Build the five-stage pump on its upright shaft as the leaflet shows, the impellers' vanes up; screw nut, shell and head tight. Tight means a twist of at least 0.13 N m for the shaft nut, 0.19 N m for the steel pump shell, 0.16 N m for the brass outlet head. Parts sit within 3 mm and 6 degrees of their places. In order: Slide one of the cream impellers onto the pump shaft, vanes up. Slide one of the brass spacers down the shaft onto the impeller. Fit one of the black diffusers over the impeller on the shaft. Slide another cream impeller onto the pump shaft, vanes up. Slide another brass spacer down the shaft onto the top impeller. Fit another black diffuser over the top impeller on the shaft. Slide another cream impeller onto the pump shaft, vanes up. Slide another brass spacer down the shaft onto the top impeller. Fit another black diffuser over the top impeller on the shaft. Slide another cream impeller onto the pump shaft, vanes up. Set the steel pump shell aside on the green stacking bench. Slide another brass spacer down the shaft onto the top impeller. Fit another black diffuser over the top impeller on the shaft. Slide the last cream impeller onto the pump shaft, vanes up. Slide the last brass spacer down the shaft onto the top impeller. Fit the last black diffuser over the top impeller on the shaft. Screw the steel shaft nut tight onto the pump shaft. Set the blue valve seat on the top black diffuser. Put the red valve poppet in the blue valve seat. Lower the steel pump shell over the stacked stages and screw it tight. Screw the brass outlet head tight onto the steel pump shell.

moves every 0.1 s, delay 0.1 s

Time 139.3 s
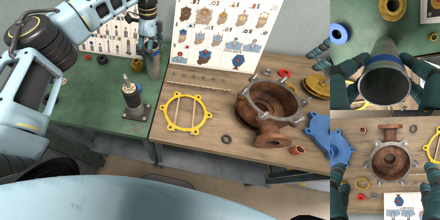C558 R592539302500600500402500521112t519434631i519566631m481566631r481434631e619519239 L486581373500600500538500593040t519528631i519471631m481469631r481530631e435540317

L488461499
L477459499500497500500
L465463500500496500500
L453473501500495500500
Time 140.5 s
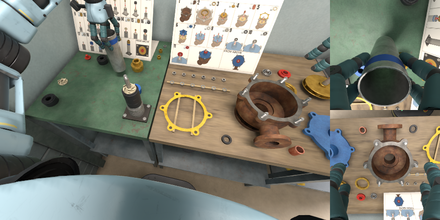C558 R592540302500600500402500521112t519434631i519566631m481566631r481434631e620519239 L445573375500600500523500597040t519528631i519471631m481469631r481530631e412538309

L485520499
L494514498
L498510498
L499505499
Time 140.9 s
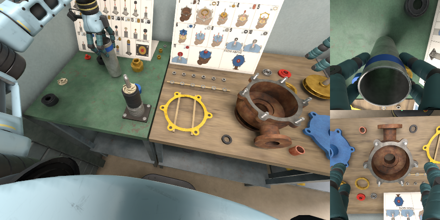C558 R592540302500600500402500521112t519434631i519566631m481566631r481434631e620519239 L440580375500600500521500598040t519528631i519471631m481469631r481530631e408541307

L500503499
L500502498
hold
L500499498
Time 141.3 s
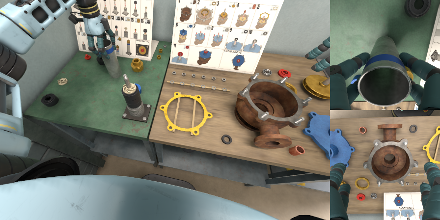C558 R592540302500600500402500521112t519434631i519566631m481566631r481434631e620519239 L439582375500600500521500598040t519528631i519471631m481469631r481530631e407542307

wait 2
L500500499t500493498i500512497m500513497r500487497
Lt499500500i500500501m500499500r500501500
Lt500502500i500498500m500498500r500502500
L501500498t500504500i500496500m500496500r500504500
Lt500511500i500490499m500490500r500510500
Lt500513500i500488500m500489500r500511500
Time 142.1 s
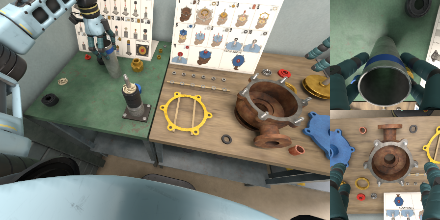C558 R592540302500600500402500521112t519434631i519566631m481566631r481434631e620519240 L439583376500600500521500598046t519530631i519469631m481466631r481533631e407542307

L500500499i500491500m500494500r500507500
Lt499504500i500496500
Lt499500500
Lr500499500
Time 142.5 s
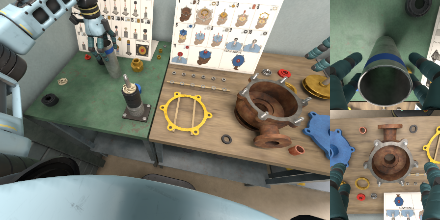C558 R592540302500600500402500521112t519434631i519566631m481566631r481434631e620519240 L439583376500600500521500598067t519542631i519459631m481458631r481542631e407542307

Lt500499500
L500498499
L500497499
L500495499
L499492499
L499486498
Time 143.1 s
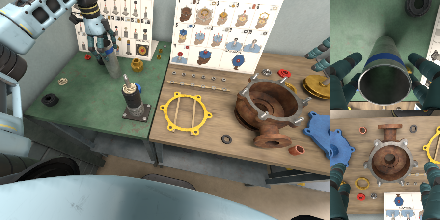C558 R592540302500600500402500521112t519434631i519566631m481566631r481434631e620519240 L439582376500600500521500598067t519542631i519459631m481458631r481541631e407542307

L500478498
L500468499
L500458499
L501451499
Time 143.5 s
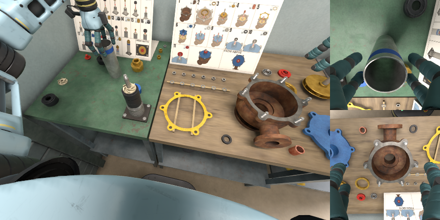C558 R592540302500600500402500521112t519434631i519566631m481566631r481434631e620519240 L439576375500600500521500598067t519542631i519459631m481458631r481541631e408540308

L500450498
L500453498e516475503
L500461498500500500500e514475501
L500470499e512478499
